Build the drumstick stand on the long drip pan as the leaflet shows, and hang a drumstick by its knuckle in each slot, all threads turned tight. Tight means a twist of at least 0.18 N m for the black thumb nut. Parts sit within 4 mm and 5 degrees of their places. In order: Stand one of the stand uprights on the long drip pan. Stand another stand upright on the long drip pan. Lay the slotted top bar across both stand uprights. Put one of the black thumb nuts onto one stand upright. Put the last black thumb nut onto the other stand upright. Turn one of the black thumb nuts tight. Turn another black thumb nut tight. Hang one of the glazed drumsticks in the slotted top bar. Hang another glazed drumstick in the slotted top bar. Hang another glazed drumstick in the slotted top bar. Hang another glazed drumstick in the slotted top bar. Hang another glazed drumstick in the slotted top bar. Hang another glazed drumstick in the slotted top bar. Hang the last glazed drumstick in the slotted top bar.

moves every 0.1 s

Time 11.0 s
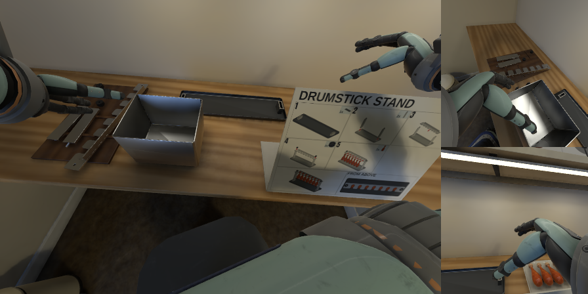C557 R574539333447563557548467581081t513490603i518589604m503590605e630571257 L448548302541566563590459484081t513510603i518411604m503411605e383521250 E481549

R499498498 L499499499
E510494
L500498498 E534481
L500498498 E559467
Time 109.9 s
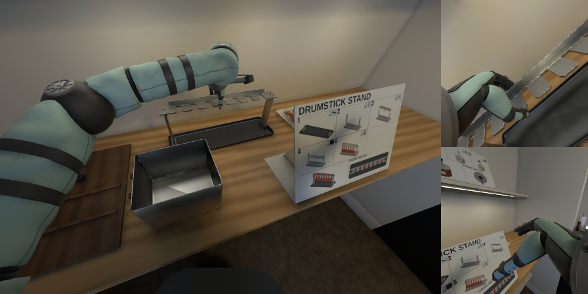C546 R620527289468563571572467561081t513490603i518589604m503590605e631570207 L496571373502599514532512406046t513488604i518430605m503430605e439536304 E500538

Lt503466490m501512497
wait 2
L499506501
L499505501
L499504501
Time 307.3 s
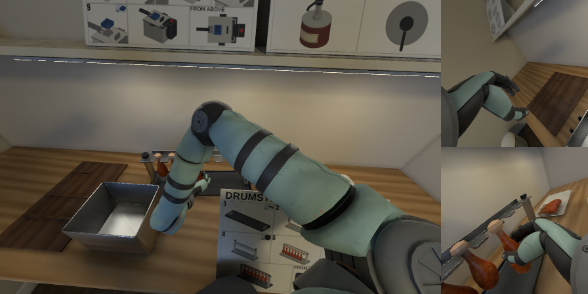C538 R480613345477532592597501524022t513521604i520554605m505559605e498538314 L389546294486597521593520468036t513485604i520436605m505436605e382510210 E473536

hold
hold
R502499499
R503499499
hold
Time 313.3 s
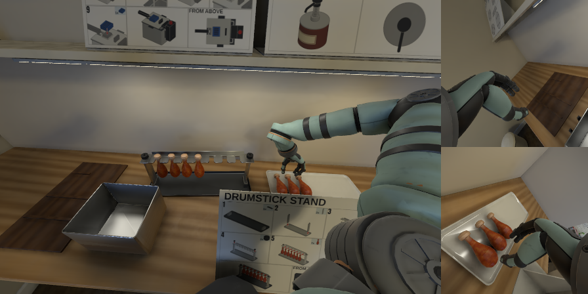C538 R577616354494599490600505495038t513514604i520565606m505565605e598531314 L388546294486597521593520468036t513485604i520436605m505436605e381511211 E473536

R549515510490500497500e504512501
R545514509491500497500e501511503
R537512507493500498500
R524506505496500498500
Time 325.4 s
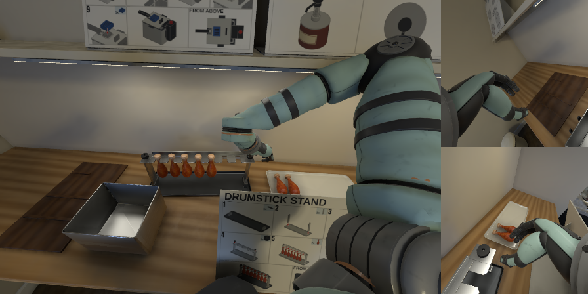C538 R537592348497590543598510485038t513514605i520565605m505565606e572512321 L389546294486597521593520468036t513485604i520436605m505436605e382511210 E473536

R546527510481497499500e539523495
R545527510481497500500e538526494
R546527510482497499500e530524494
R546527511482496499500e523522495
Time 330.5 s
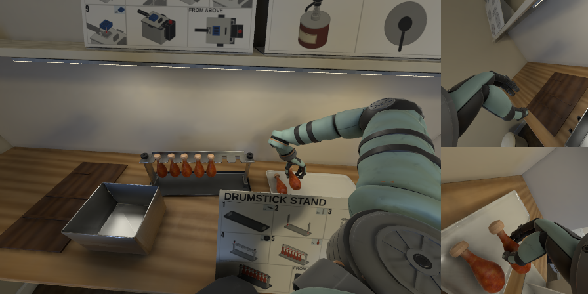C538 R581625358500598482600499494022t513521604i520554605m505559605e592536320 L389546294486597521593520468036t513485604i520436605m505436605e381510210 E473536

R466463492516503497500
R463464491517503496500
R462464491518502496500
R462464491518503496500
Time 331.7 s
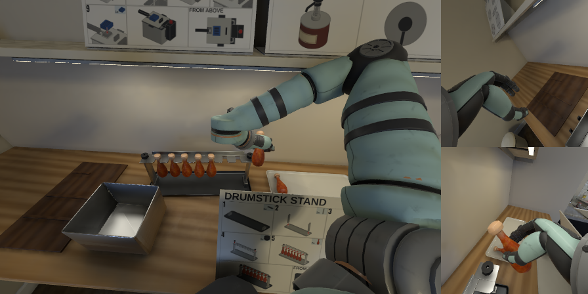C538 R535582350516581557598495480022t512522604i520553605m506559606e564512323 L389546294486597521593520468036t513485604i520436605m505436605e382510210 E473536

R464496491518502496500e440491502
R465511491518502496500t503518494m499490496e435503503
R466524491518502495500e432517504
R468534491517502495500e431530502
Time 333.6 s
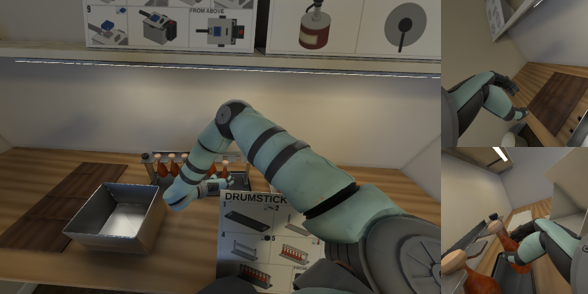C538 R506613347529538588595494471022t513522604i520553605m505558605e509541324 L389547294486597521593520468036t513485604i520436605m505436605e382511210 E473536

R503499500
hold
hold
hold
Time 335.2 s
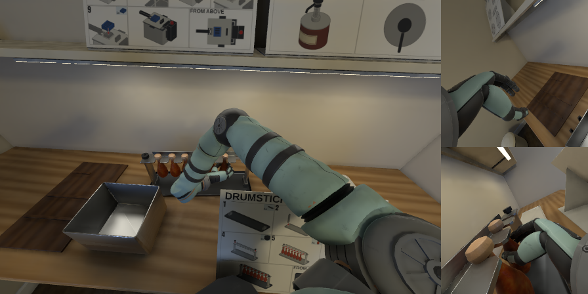C538 R506615361526525593597497474023t514521605i520554605m506559605e508546324 L389547294486597521593520468036t513485604i520436605m505436605e382511211 E473536

Ri500501500m500501500
Rt500498500i500501500m500501500
Rt499498500i500502500m500502500
Rt499496500i500506500m500505500
Rt498496500i499508500
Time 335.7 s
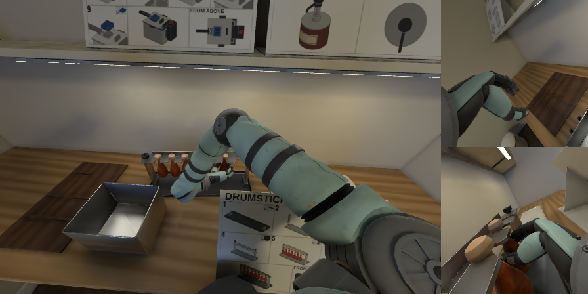C538 R506615360526525593597496474028t514518605i520557606m506562606e508546324 L389547294486597521593520468036t513485604i520436605m505436605e382511210 E473536

Rt499498500i500506500
Ri500502500m500499500
Rm500498500
hold
hold
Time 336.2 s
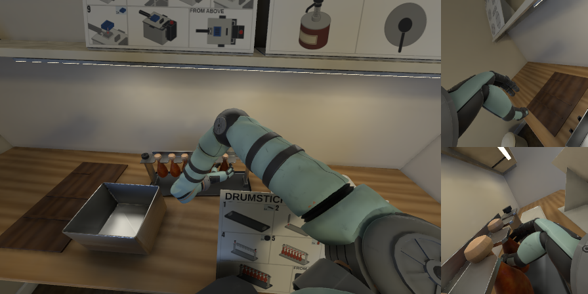C538 R506615360526525593597496474035t513516605i520563606m506563606e508546324 L389547294486597521593520468036t513485604i520436605m505436605e382511210 E473536

R500498494
R498496488
R496494479
R495490472499500501500t500498500i500502500m500501500
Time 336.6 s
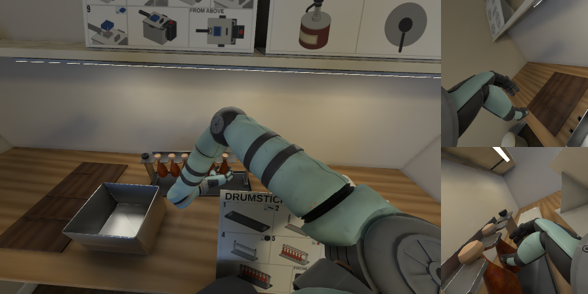C538 R504614353525526593597497475035t513516605i520563606m506563606e507544322 L389547294486597521593520468036t513485604i520436605m505436605e382511210 E473536

R498480473495501502500
R504470478491502503500
R511460484486503504500e528457506
R515453489483503505500e539453506
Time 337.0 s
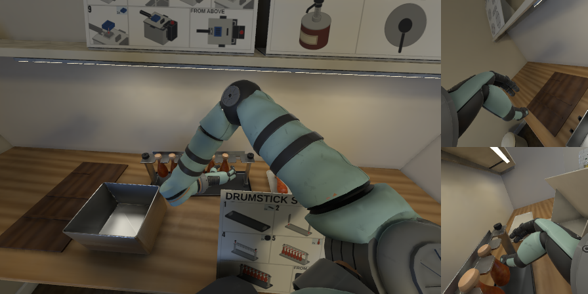C538 R507600345525542587596497473038t513514605i520564606m506564606e512531323 L389547294487597521593520468036t513485604i520436605m505436605e382511211 E473536

R517451492482503506500
R518453493482504506500
R519459494482503505500
R520467496483502505500
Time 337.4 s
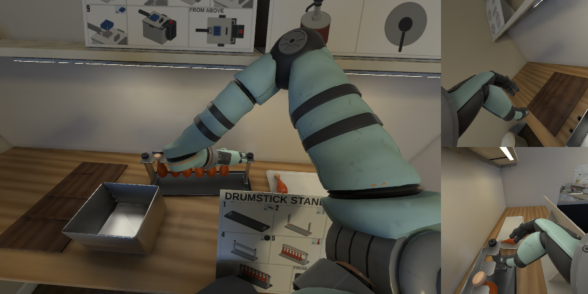C538 R514582341523566571596498471038t513514605i520564606m506564606e532511322 L389546294486597521593520468036t513485604i520436605m505436605e382510210 E473536

R523477499483501506500
R526486501483499506500
R529496504483498506500
R531505507483497506500
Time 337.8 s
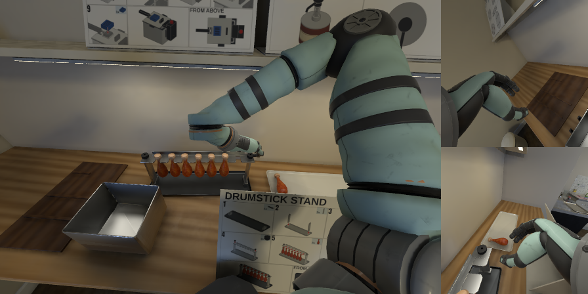C538 R523578342516583554596499473038t513514605i520564606m506564606e553505320 L389546294487597521593520468036t513485604i520436605m505436605e382511211 E473536

R533515510483496506500
R536524512483495507500
R537529513484494507500
R537532513484494507500
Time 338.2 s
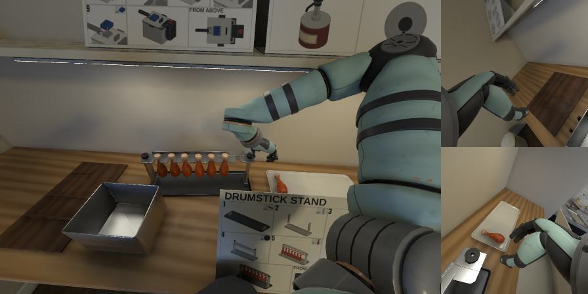C538 R540591347502596528598503481038t513514605i520564606m506564606e573512320 L389546294486597521593520468036t513485604i520436605m505436605e382511210 E473536

R537533513484494507500e540529498
R538533514485494508500
R538534514485494508500e529524494
R537534514485494507500e521523496
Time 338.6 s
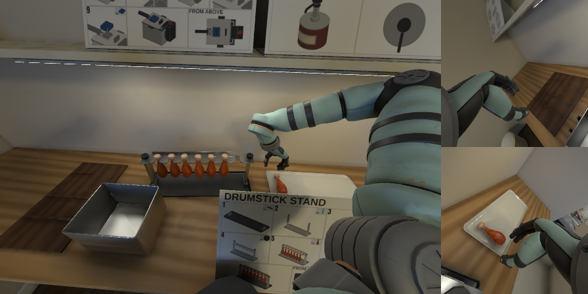C538 R555607353489599503599511488038t513514605i520564606m506564606e588524318 L388547294486597521593520468036t513485604i520436605m505436605e381511210 E473536

R537534514485494507500e514522499
R535533514485494507500
R531528512487494506500
R525522510490495505500
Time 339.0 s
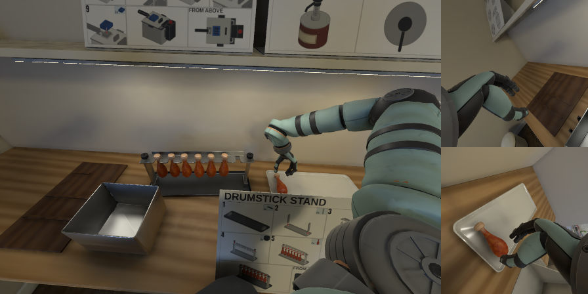C538 R570621358481596479598518493038t513514605i520564606m506564606e592532319 L388546294486597521593520468036t513485604i520436605m505436605e381511210 E473536

R515514506494497504500
R506505502497499502500
R502500500
hold
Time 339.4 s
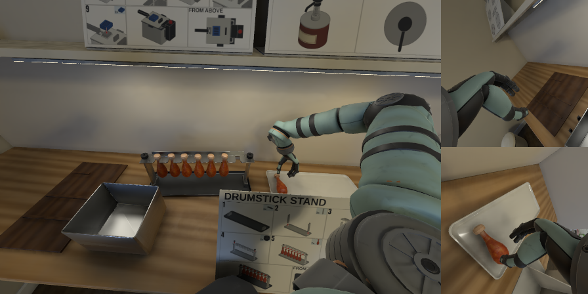C538 R573624359478594474598521494038t513514605i520564606m506564606e591534320 L389546294486597521593520468036t513485604i520436605m505436605e381510210 E473536

hold
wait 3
R499498498
R498498498
hold
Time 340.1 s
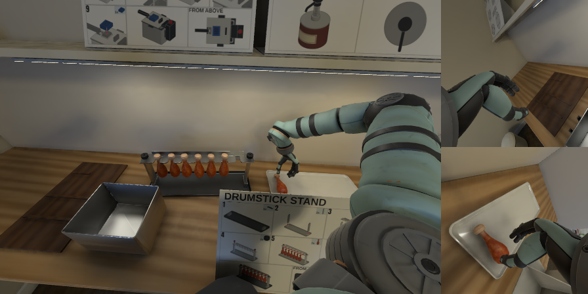C538 R572624359478594475598521494038t513514605i520564606m506564606e591534320 L389546294486597521593520468036t513485604i520436605m505436605e381510210 E473536

hold
hold
R500509498
R500519498
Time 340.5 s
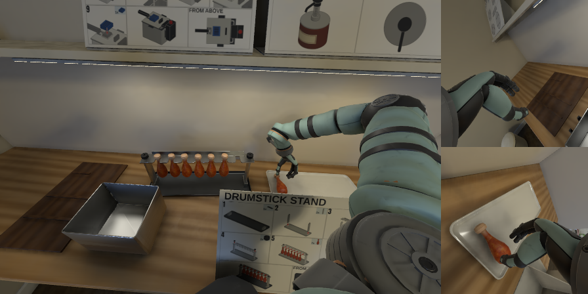C538 R572627359478594474598521494038t513514605i520564606m506564606e591535321 L389546294486597521593520468036t513485604i520436605m505436605e381510210 E473536

R500524499
R500526499
R500523499
R500517499t500503500i500496500m500496500
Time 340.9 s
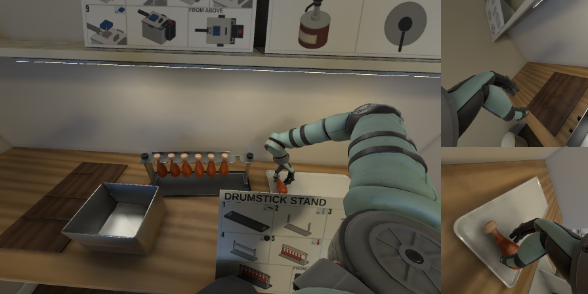C538 R572638359478594474598521494038t513514605i520564606m506564606e588541324 L389546294486597521593520468036t513485604i520436605m505436605e382511210 E473536

R500511498t500505500i500494500m500494500
R500507498t500505500i500494500m500499500
R500504499t500505500i500494500
Rt499500500i500494500
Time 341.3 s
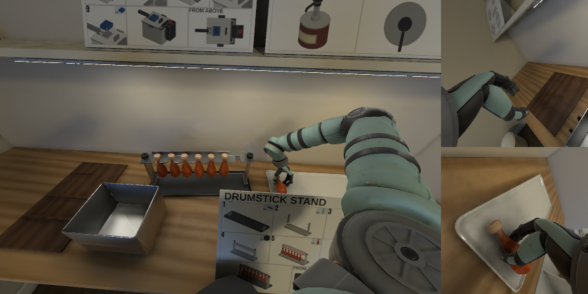C538 R572642359478594474598521494029t513518605i520558606m506562606e587544325 L389546294486597521593520468036t513485604i520436605m505436605e381511210 E473536

Ri500494500
Rt499500500i500497500m500499500
Rt501507499i499497499m500496499
Rt501511498i499496498m499494498
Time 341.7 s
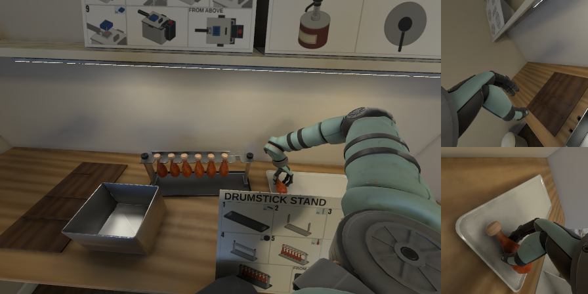C538 R572642359478594475598521494026t512519605i520554606m506560605e587544325 L389546294486597521593520468036t513485604i520436605m505436605e381510210 E473536

hold
Rt501510498i499494498m500496499
Rt501511497i499493498m500495499
Rt501513497i499492498m500494499
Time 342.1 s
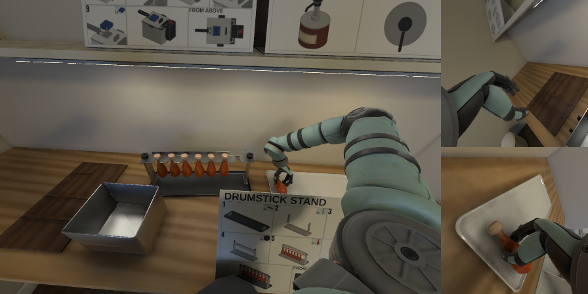C538 R572642359478594475598521494023t513520604i520554605m505559605e587544325 L389546294486597521593520468036t513485604i520436605m505436605e382510210 E473536

Rt501513497
Rt501513497i499492498
R500497498t501514496
R500493498t501515496
R499487499m500494498
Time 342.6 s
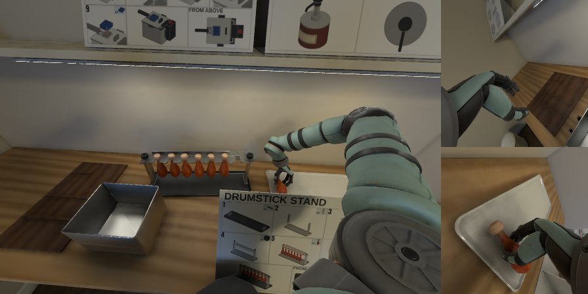C538 R572641359478594475598521494023t513521604i520554605m505559605e587543325 L389546294486597521593520468036t513485604i520436605m505436605e381510210 E473536

R499479499i499491497
R498471498501500499500t501515496
R493466495505501497500t501517495m499492497
R487465493508502496500t502518495i498491497
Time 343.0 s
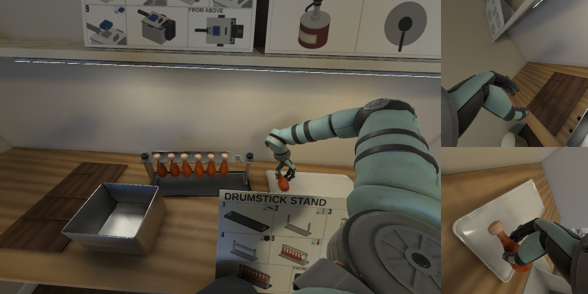C538 R571630358480596479598519494022t512521604i520553605m506558605e590537321 L389546294486597521593520468036t513485604i520436605m505436605e381510210 E473536

R481465491511504494500
R477465489514505492500
R475465488516505492500
R474465487516505492500
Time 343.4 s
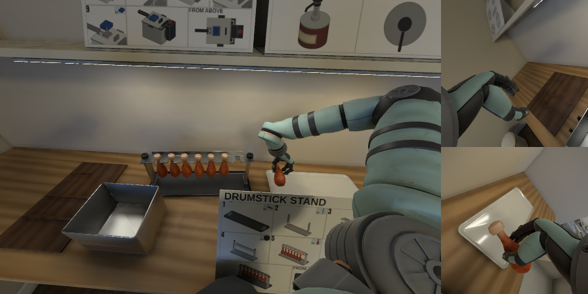C538 R563617356488599497599512492022t512521604i519553605m505558605e592529318 L389546294486597521593520468036t513485604i520436605m505436605e381510210 E473536

R473466487516505491500e485483504
R473467488516505491500e479482507
R474467488516505492500e476482507
R474467488516505492500
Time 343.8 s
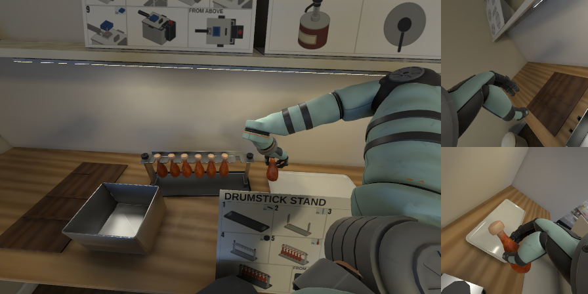C538 R552602351501597523599502486022t512521604i519553605m505558605e585522320 L388546294486597521593520468036t513485604i520436605m505436605e381511210 E473536

R474467488516505491500
R474468488515505491500
R474471489516505492500
R474476489516505492500
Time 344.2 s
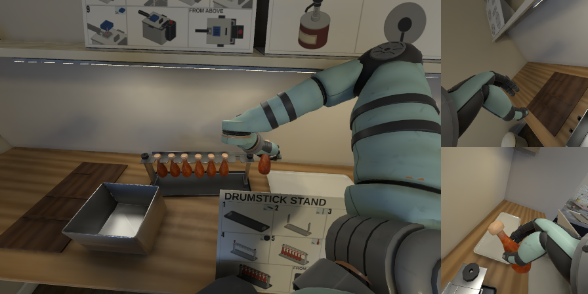C538 R540587347517586548597494477022t512521604i519553605m505558605e570514322 L389546294486597521593520468036t513485604i520436605m505436605e382510210 E473536

R474487491516504491500
R473500494516504491500
R473513497516505492500
R474523498516504492500e440522509
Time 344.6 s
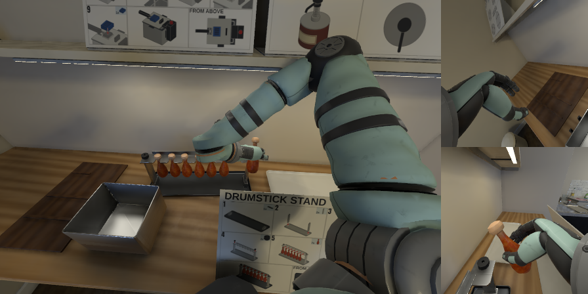C538 R529586345531568566594488468022t512521604i519553605m505558605e547514326 L389546294486597521593520468036t513485604i520436605m505436605e382511211 E473536

R476530499514503493500e444529507
R480534500512502494500e453533505
R488535501508501496500e463531502
R495535501504501499500
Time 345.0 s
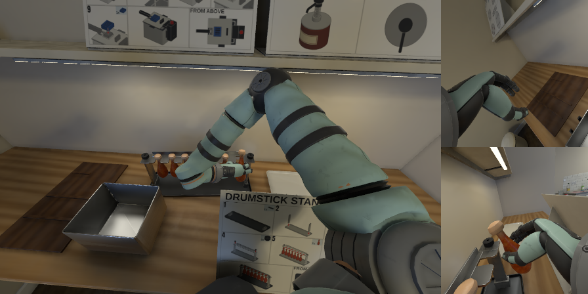C538 R520600345540551576591485462022t512521604i519553605m505558605e525528328 L389547294486597521593520468036t513485604i520436605m505436605e382510210 E473536

R499530501
R501524502
R501515501500499500500
R501507500t501518495
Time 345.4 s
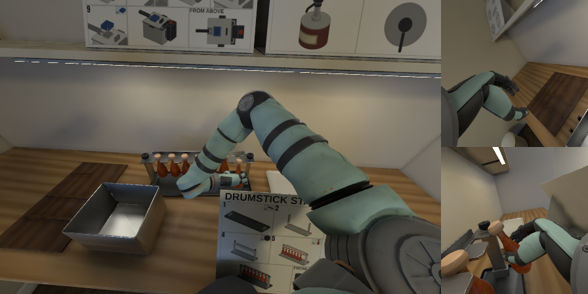C538 R519611346541550576591486461022t512521604i519553605m505558605e521538329 L389546294486597521593520468036t513485604i520436605m505436605e382510210 E473536

hold
hold
hold
hold
hold
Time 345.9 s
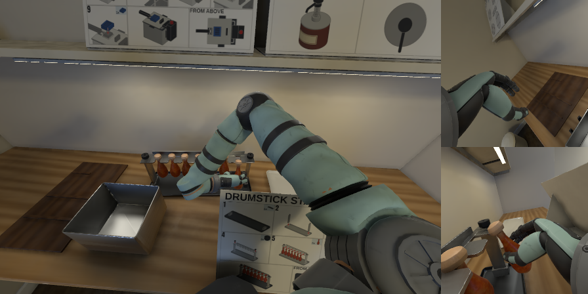C538 R519612346540550577591485462022t511521604i519553605m505558605e521538329 L389547294486597521593520468036t513485604i520436605m505436605e382511210 E473536

hold
R502499500
R503499500
hold
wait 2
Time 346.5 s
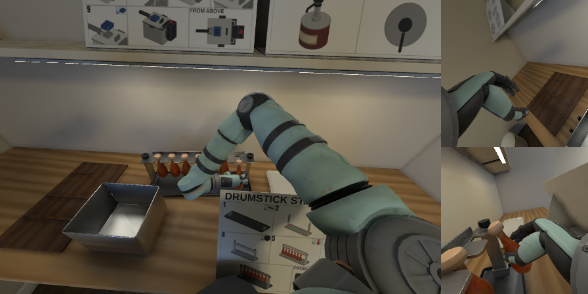C538 R520612347540550577591485462022t511521604i519553605m505558605e522538329 L389547294486597521593520468036t513485604i520436605m505436605e382511210 E473536

R501498506502497502500
R502499514504494504500
R502500518506495503500
R501502520507498502500
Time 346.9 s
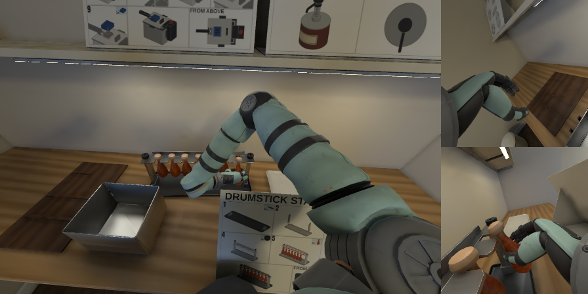C538 R520612352534547581594491466022t511521604i519553605m505558605e523538330 L389547294486597521593520468036t513485604i520436605m505436605e382511210 E473536

R500503519508499501500
R501503516509499500500
R501504511510499500500
R501505505509499501500
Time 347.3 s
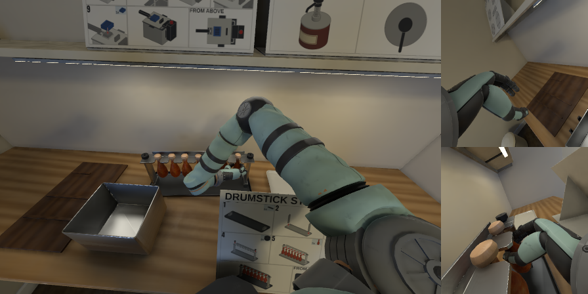C538 R520614360533536587594496466022t512521604i519553605m505558605e522542330 L389547294486597521593520468036t513485604i520436605m505436605e382511210 E473536

R501503501506499501500
R501501500503500500500t500514496i500493498m500494498
Rt500505499i500498499m500498499
Rt499500500i500501500m500501500
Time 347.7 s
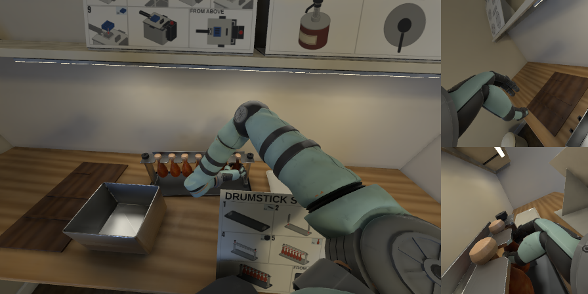C538 R519615361532530590594499467022t513521604i520554605m505558605e520544330 L389547294486597521593520468036t513485604i520436605m505436605e382511211 E473536

Rt499499500i499501500m500501500
Rt499498500i499502500m500502500
Rt499498500i499502500m500502500
Rt499496500i500504500m499504500
Ri500503500
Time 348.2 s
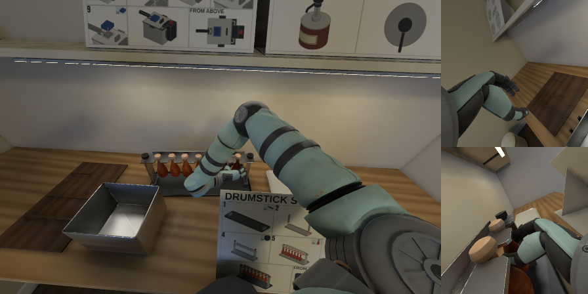C538 R519615361532531590594498467029t513518604i519557605m505561605e520544330 L389547294486597521593520468036t513485604i520436605m505436605e382511210 E473536

Rt499497500m500501500
Rt499497499m500498500
R501499499
hold
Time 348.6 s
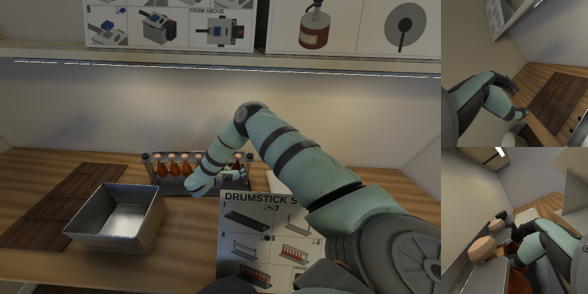C538 R519615361532531590594498467034t512514604i519559605m505562605e520544330 L389547294486597521593520468036t513485604i520436605m505436605e382511210 E473536

hold
hold
Rt500501500
hold
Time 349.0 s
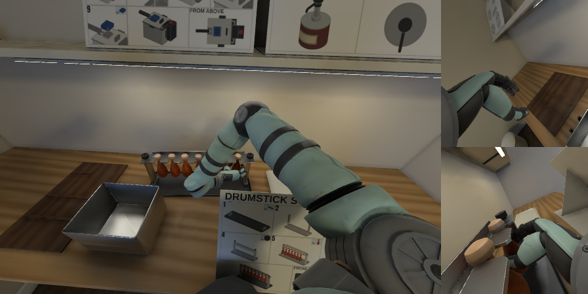C538 R519615361532531590594498467034t512514604i519559605m505561605e520544330 L389547294486597521593520468036t513485604i520436605m505436605e382511210 E473536

R501498498t500502501
R499498494498501500500
R497497489497502500500
R494495481495503500500i500503500m500501500
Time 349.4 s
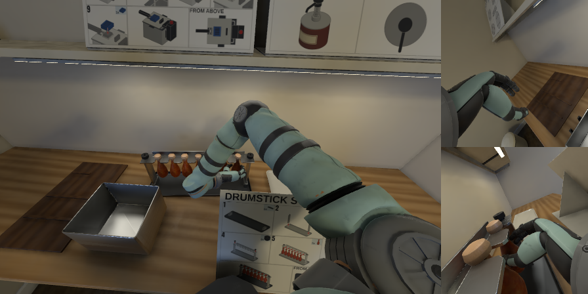C538 R519615358533533588594497465032t512515604i519559605m505561605e520543329 L389547294486597521593520468036t513485604i520436605m505436605e382511210 E473536

R491492474492504501500t501500500m501501500
R488488471490504502500e499490498
R486483474488504502500e501486498
R484470483487503505500i501500500
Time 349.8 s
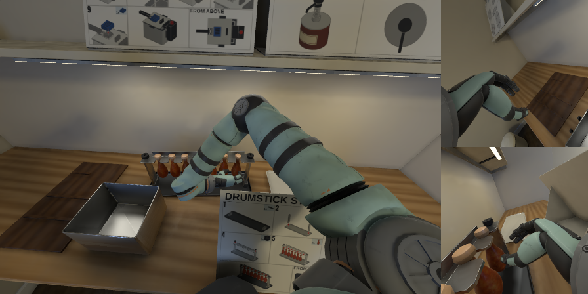C538 R513611346537546581592494461034t513516604i519562605m505562605e519538328 L389547294486597521593520468036t513485604i520436605m505436605e382511210 E473536

R481459492486502509500
R480457500485502510500
R480460506484502511500
R481464510485501511500
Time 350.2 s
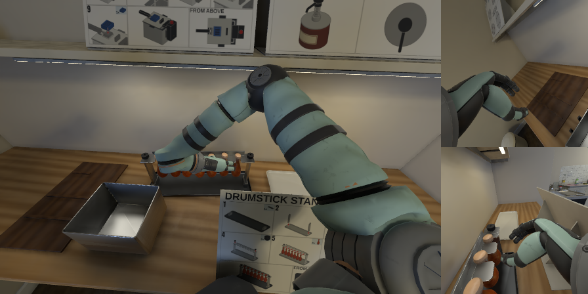C538 R504594345531568566591498459034t513516604i520562605m506562605e525523326 L389546294486597521593520468036t513485604i520436605m505436605e382511210 E473536

R482468512486501510500
R486475510488501509500
R490481507491500507500
R495488504495500504500
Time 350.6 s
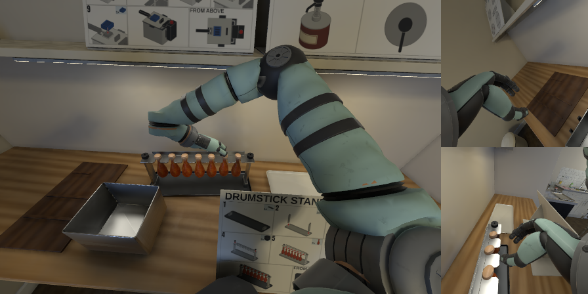C538 R497584349522582553591502458034t513516604i520562605m506562605e529516324 L389546294486597521593520468036t513485604i520436605m505436605e382510210 E473536

R498494502
hold
hold
hold
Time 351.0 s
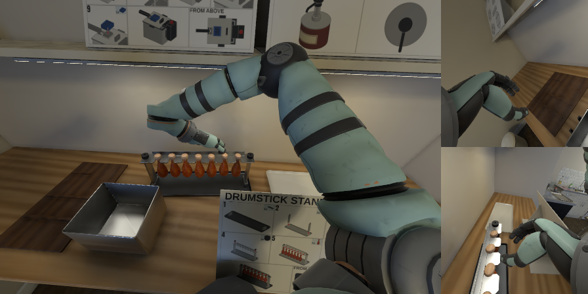C538 R496582350521584550591503458034t513516604i520562605m506562605e528516323 L389546294486597521593520468036t513485604i520436605m505436605e382510210 E473536

R504501501498498501500t500499500i500502500m500502500
R506504504496495501500
R510507509493491501500
R513509513490488501500
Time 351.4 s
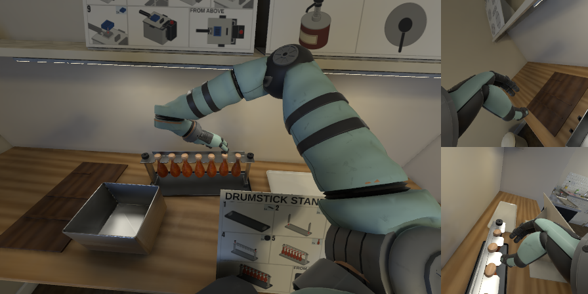C538 R498585353515588545595501467037t513515604i520564605m506564605e532516325 L389546294487597521593520468036t513485604i520436605m505436605e382511210 E473536

R515511514489487502500
R515512515489486502500e520510509
R515512515489486502500e519510508
R514512513489487502500
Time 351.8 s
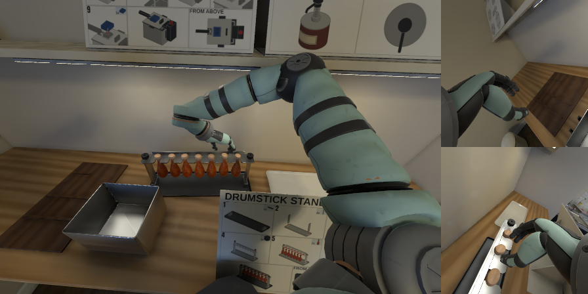C538 R503591358505594532599499485037t513515604i520564605m506564605e540519328 L389547294486597521593520468036t513485604i520436605m505436605e382511210 E473536

R510513509492490501500
R507513506495494501500
R504514503497497501500
R501513500t500503500i500497500m500497500
